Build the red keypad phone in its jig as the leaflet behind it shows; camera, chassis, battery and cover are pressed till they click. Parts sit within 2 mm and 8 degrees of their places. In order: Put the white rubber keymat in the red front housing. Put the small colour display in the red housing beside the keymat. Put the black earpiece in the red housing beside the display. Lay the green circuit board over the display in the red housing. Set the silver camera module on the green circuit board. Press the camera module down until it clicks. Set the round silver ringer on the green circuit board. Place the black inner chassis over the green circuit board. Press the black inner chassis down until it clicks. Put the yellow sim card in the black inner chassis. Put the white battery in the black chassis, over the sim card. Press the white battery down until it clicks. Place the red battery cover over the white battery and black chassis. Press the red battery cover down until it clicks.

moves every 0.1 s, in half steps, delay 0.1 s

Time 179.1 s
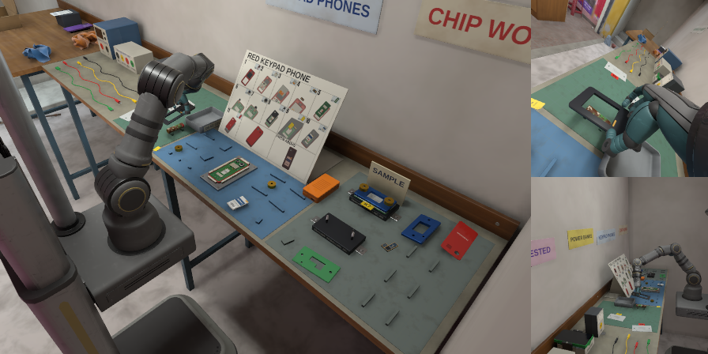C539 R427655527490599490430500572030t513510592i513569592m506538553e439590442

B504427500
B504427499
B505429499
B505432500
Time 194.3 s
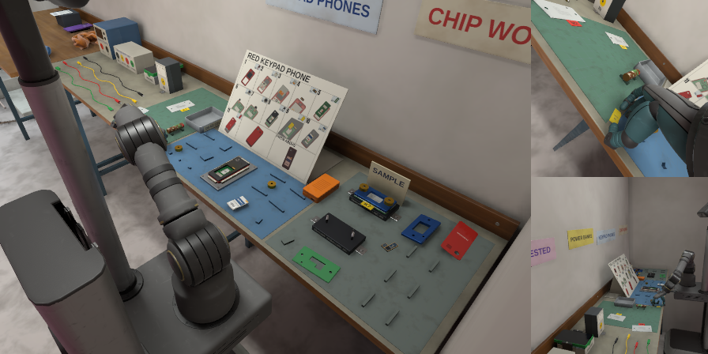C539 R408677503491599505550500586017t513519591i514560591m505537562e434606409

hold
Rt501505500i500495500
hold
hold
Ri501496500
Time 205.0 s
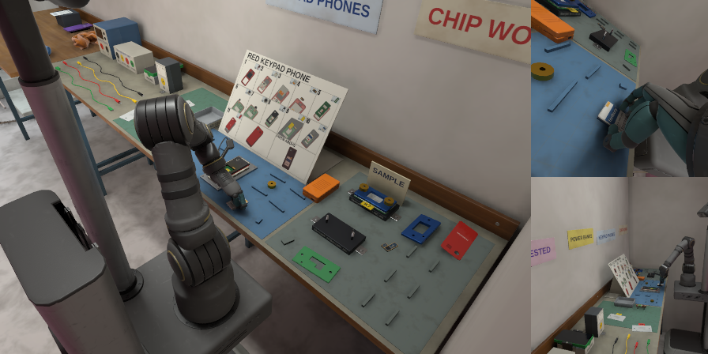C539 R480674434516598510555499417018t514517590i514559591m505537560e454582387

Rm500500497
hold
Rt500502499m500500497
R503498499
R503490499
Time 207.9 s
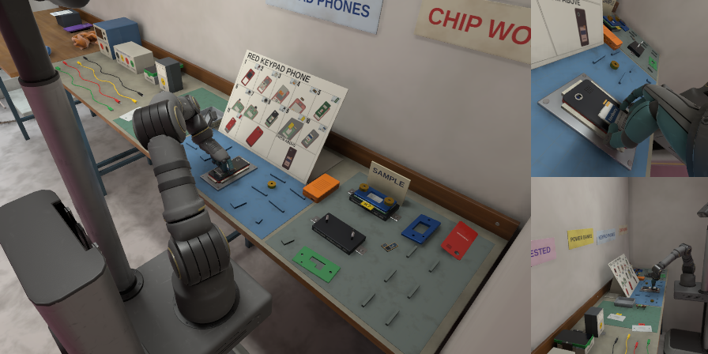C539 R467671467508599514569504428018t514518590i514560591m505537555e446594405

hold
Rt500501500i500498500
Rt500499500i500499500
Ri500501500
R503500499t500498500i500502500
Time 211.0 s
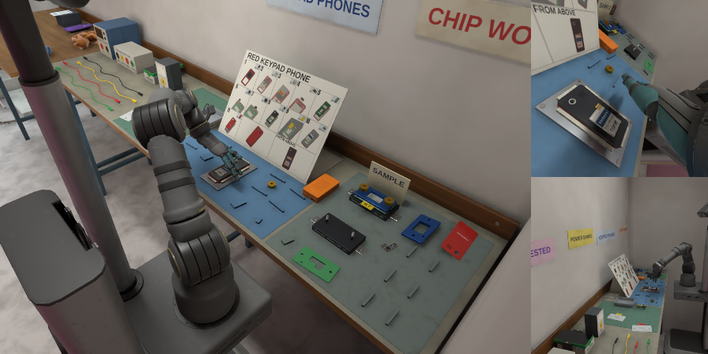C539 R467665466508599514569504428020t549586562i521617586m504622592e447592402

Rt477464503i498442506m502435462
Rt475467495i501464498m502469461
Rt483478495i501484497
Rt490488497i500495499m500499493
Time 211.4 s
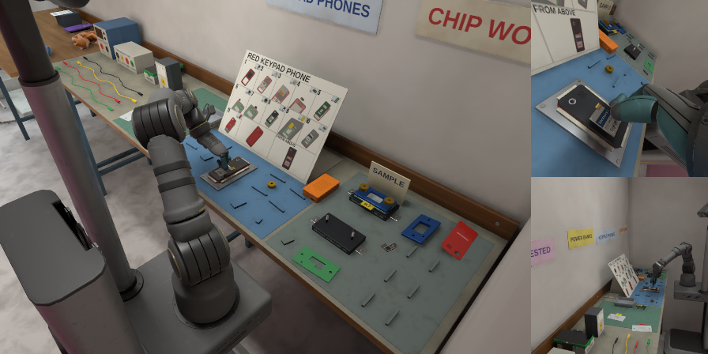C539 R467665466508599514569504428000t528550572i514546606m505538570e447592402

hold
R501500503493500496500t498498499i500498499
R498502506482500488500t499499499m500500499
R498506511470502480500
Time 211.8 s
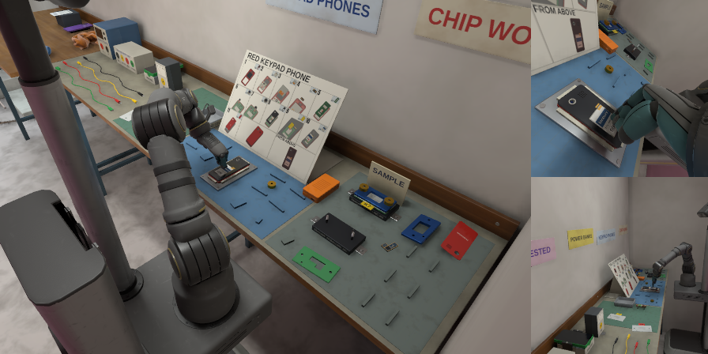C539 R467665466508599514569504428000t519538568i514541605m505537563e447592403

R497508512465502477500
R498512511468502479500
R500514507478500485500
R501516503488500492500
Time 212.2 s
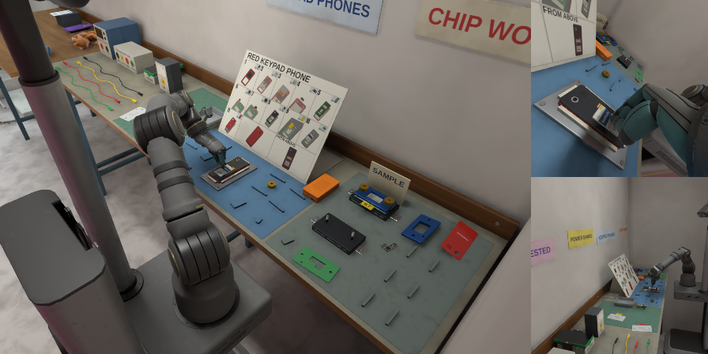C539 R466666467519598498568486428000t518537568i515539604m505537562e443602411

R502516501
R503514499
R503514499
R503518499
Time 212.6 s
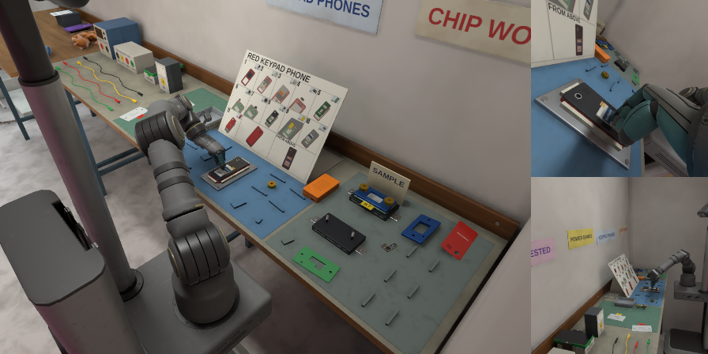C539 R466668467524597491567477429000t518537567i515538604m505537562e442606414

R503522499i500502501
R503524499
hold
R502524501i499502501
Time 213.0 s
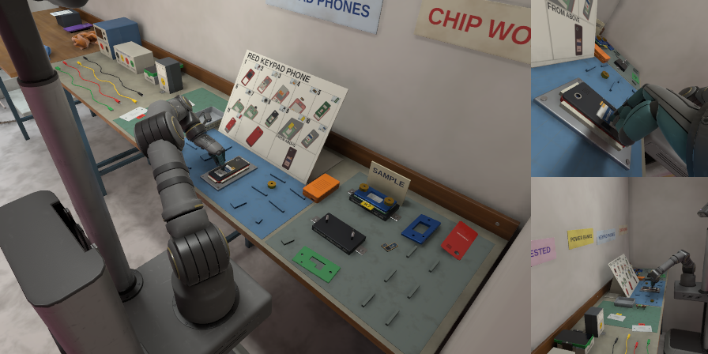C539 R466669467524597491567477429000t518537567i515538604m505537562e442606414

Ri499503501
hold
Ri499503501
R503522499i499503501
R503510499
R503498499499500504500i499504501
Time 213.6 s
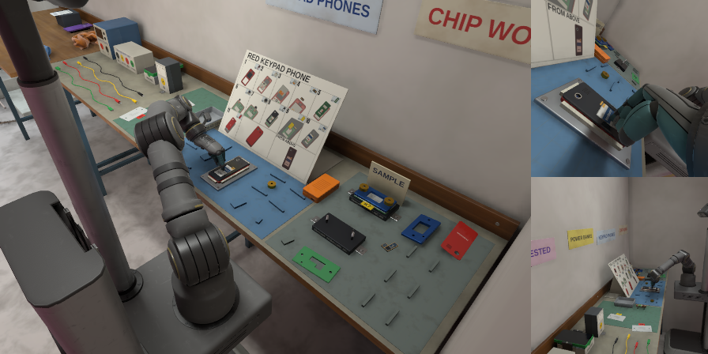C539 R466669467524597491567477429000t518537567i515539604m505537562e442606414

R504486498504500515500
R504478493510500528500
R504470491514502536500
R499474490515502539500i500502501
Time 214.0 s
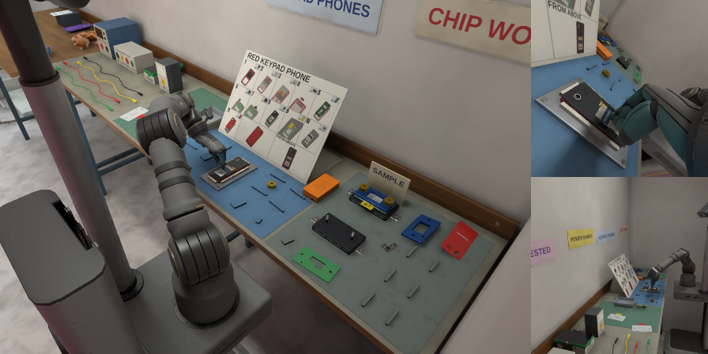C539 R466667467515599494568485429000t518537567i514540605m505537562e444603413

R500482493511502529500i500501500
Ri500499500
Ri500499500
hold
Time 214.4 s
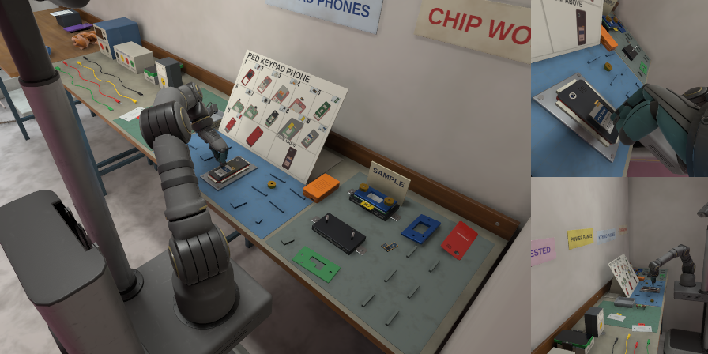C539 R465664466500600500569500428000t518537567i514540605m505537562e448596408

hold
Rt500500502i500503501
Rt499498514i498515503
Rt497484532i498532503
Rt495461534i498542499
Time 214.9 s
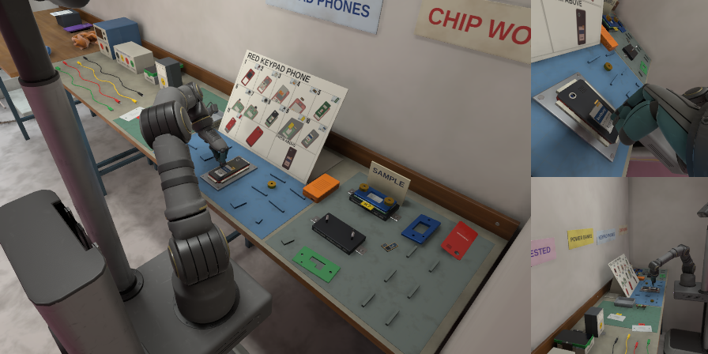C539 R465664466500600500569500428000t518537569i514541605m505537562e448596408

Rt496457522i500537496
Rt497466506
Rt499483498
hold
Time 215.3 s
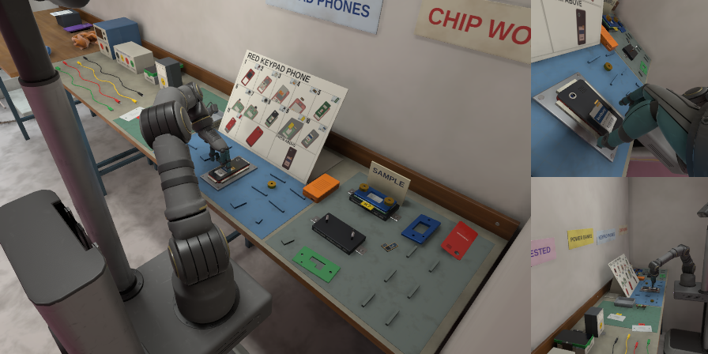C539 R465664466500600500569500428051t513496605i513583606m505537562e448596408

hold
hold
hold
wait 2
R513492495t500508500i499496499
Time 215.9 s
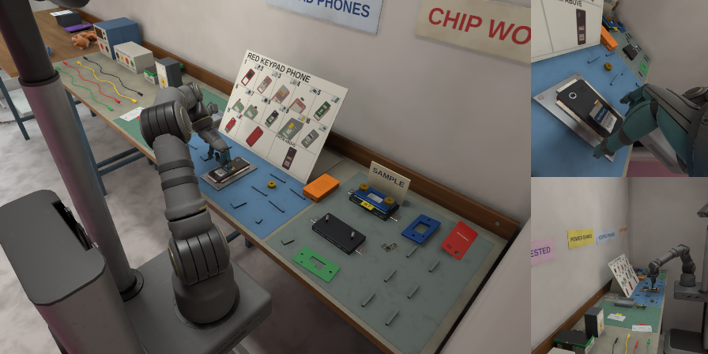C539 R465664466500600500569500428059t512490603i513585605m505537562e448596408

R527486489t500513497i499490493
R548482482503500499500t500516490i500488491
R568484474504500501500t500514492i500489493
R590488467506500502500t501520497i502482498m500500498
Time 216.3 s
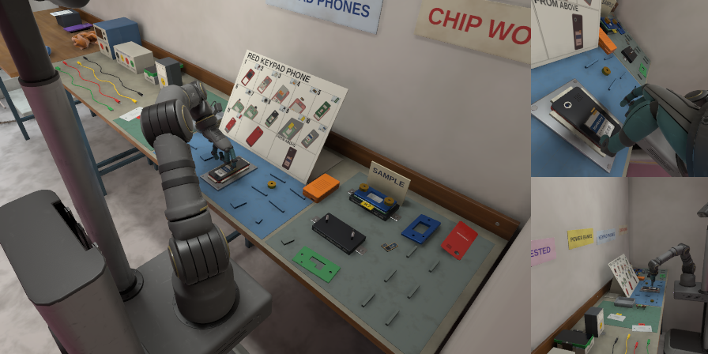C539 R470662464500600501569501428037t513505598i513573598m505537562e449594406

R609490460506498502500t500500497i500499496m501500500
R622492455506498502500t501506498i501495498m500500499
R630492450506498502500t502518493i503484493m500500498
R634492448506500502500t500496498i500504498m500500501
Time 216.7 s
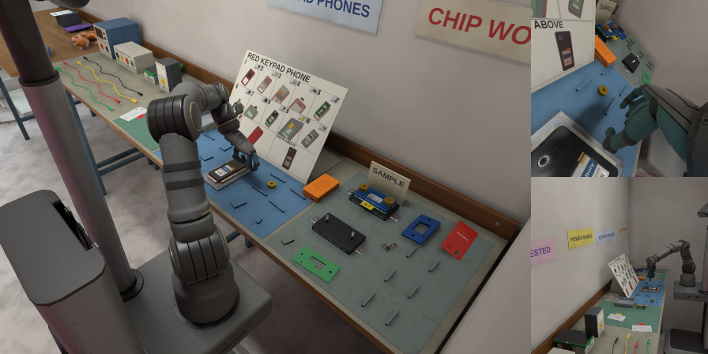C539 R485661459499600504569504428026t513513595i513566595m505537562e455588400

R634492448508500503500t500505496i500495495m500500499
R636492449508500503500t499492498i498507498m500500502
R636492449509498501500t499492498i499508498
R634494448507500500500t500489501i499511502e529492486
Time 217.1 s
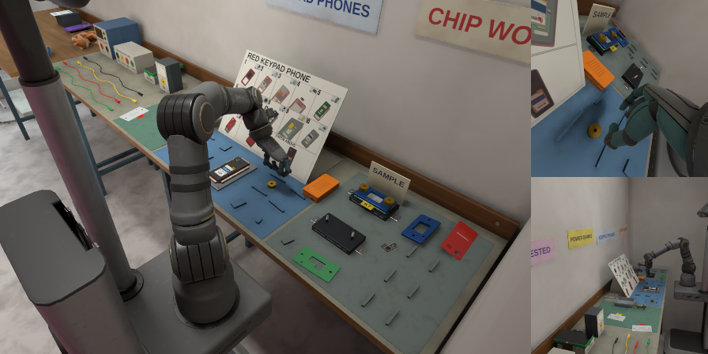C539 R509659449497600509569508428018t513518591i514561591m505537562e462584394

R634492448507500500500t500492501
R634494448506500502500t500496501
R636492449508498503500
R636492449509498501500
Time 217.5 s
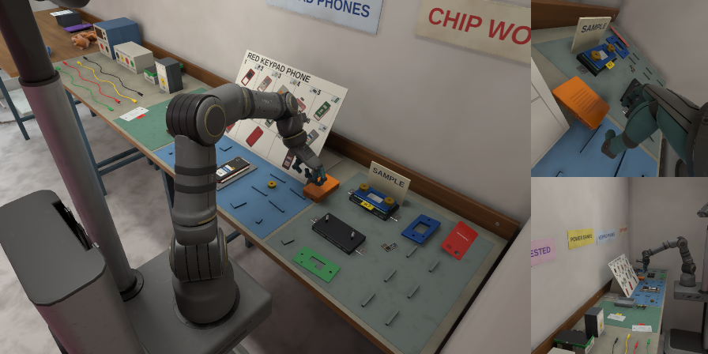C539 R531658441496599513569512429033t513508592i513570593m505537562e467583392

R636492449
R633492450507500500500
R630494450506500502500
R623494453507500500500
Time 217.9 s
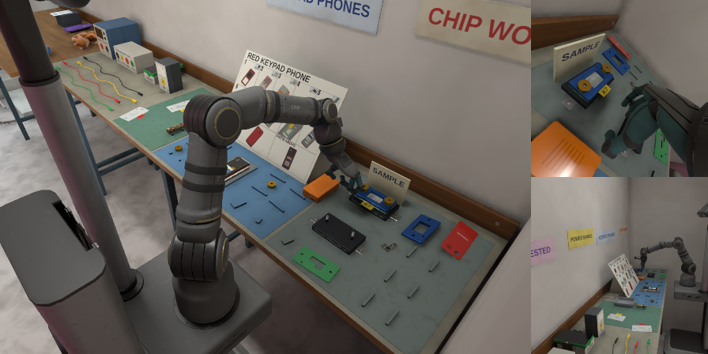C539 R550657433495599516570515430033t513508592i513570593m505537562e474585394

R613494458507500500500
R598494462507498500500
R582494468
R566496474
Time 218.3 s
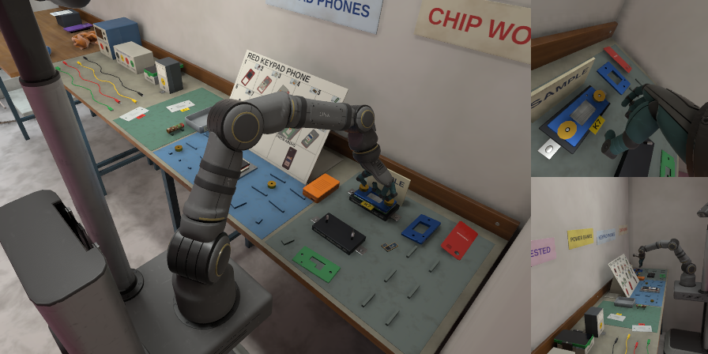C539 R571656425494598520570519431033t513508592i513570593m505537562e484588397

R551498481503500499500
R532498488
hold
hold
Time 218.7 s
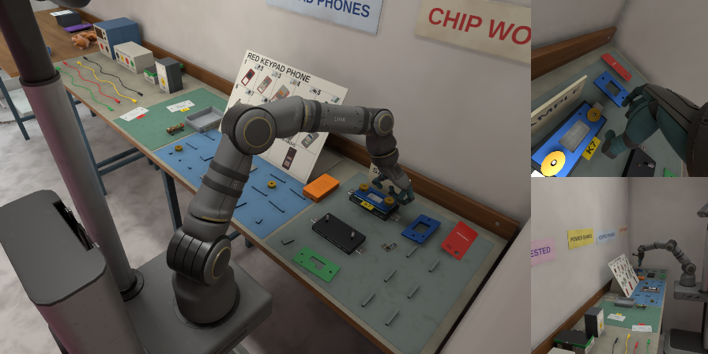C539 R579656422494597522570520431033t513508592i513570593m505537562e490591398

hold
B500499500
B500490500
B500475500
B500461500
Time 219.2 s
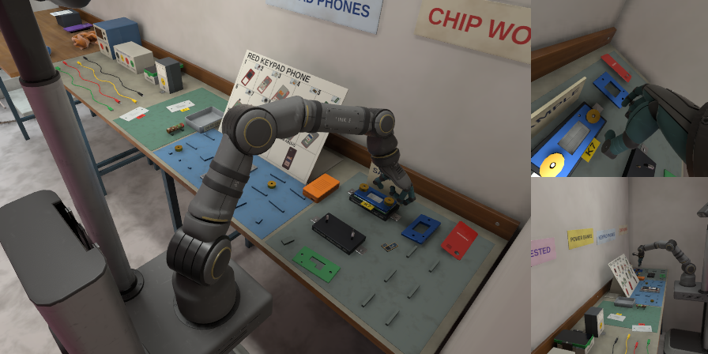C539 R580656422494597522570519431033t513508592i513570593m505537562e491591397

B499455499
B499460499
B500475500
hold
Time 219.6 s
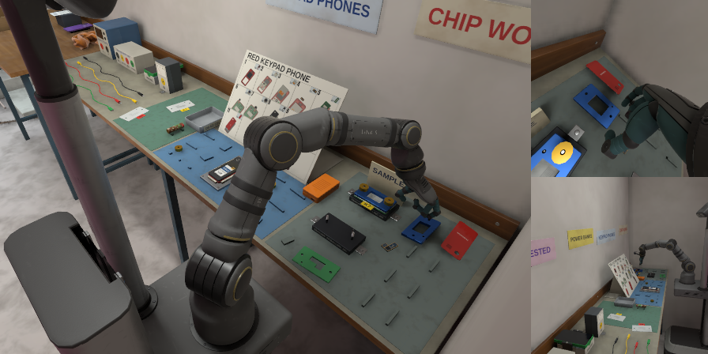C539 R590656410494597522570520431033t513508592i513570593m505537562e502591385

hold
hold
hold
hold
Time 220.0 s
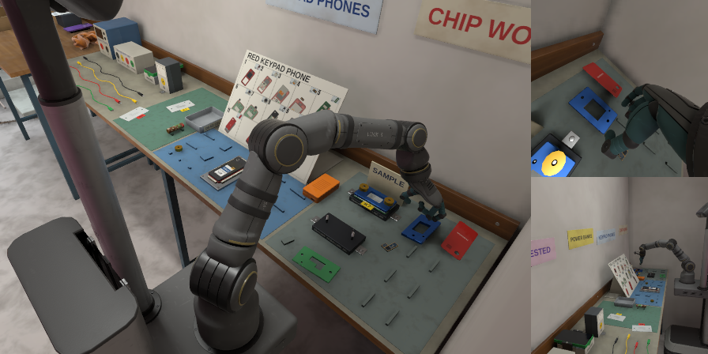C539 R592656408494597522570520431033t513508592i513570593m505537562e504591384

hold
hold
R512502493
R525504488
R545508480
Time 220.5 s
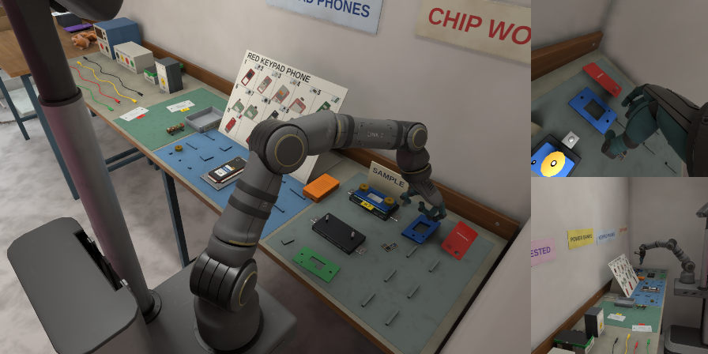C539 R593656408494597522570520431033t513508592i513570593m505537562e504592384

R559512473502500501500
R575516464
R586520459502500501500
R583530459
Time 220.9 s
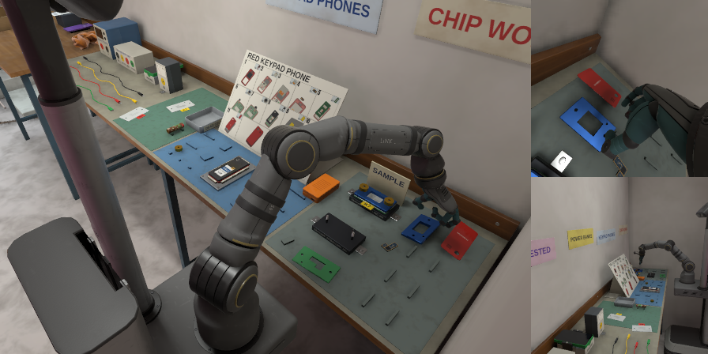C539 R601657404493597522570520431033t513508592i513570593m505537562e511596384

R574538465502500501500
R554546474
R537548481502500501500
R522544488
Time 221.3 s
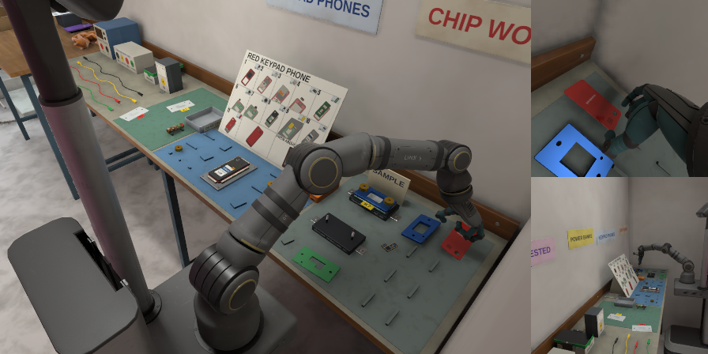C539 R614663397492597523570521431033t513508592i513570593m505537562e522604383

R512534493
R507520497
hold
R500502500
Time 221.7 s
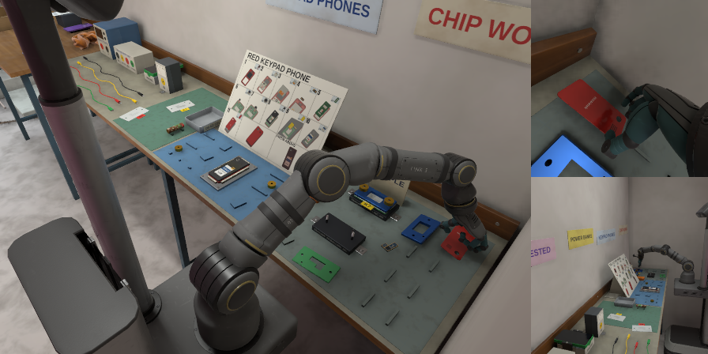C539 R617669396492597523569522432033t513508592i513570593m505537562e525607382

hold
hold
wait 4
R502506504497500498500
R506514506493502496500
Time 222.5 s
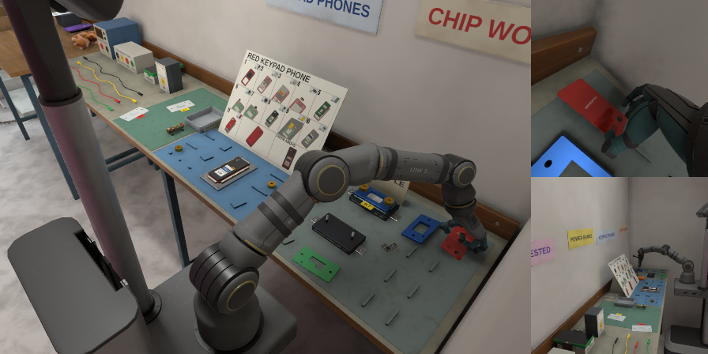C539 R617670396492597523570522431033t513508592i513570593m505537562e525607383

R508524510492502494500
R509528511493502496500
R506526509
R504520505
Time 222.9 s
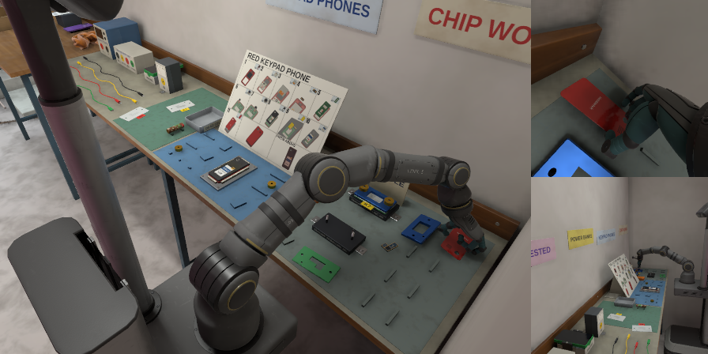C539 R618674397495598519569517430033t513508592i513570593m505537562e525610385

R501512503
hold
R500504500500500500500
R500504500
Ri500501500
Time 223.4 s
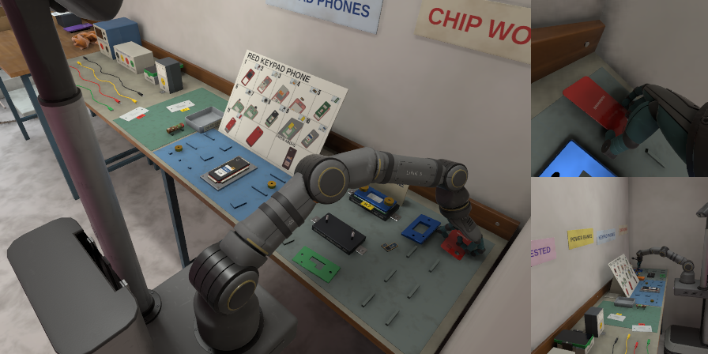C539 R618675398496598519569516430033t513508592i513570592m505537562e526611385

hold
Rt500505498i500496499
Ri500495499
Rt500500499i500498500
Rt499500501i500498500m500500499
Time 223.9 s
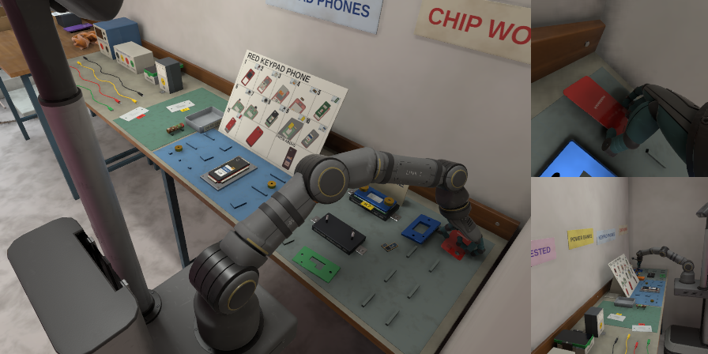C539 R618675398496598519569516430030t513510591i513570592m505537562e525612385

Rt500501501i501496500m500500497
Rt500503500i501496499
Rt500504499m500500497
Rm500500497
hold
